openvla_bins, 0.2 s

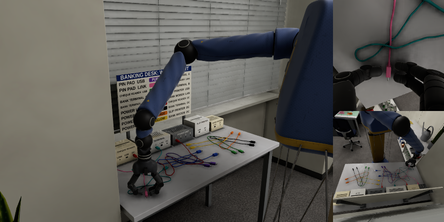R -94 380 1207, 2 96 28, 99 -6 15, 25, tips 0 -25 158, 15 23 160, -15 23 160. Camera 721, -2 -96 -29

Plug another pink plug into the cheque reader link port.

127 127 132 133 123 127 42 128 128 128 128 128 128 128 128 128
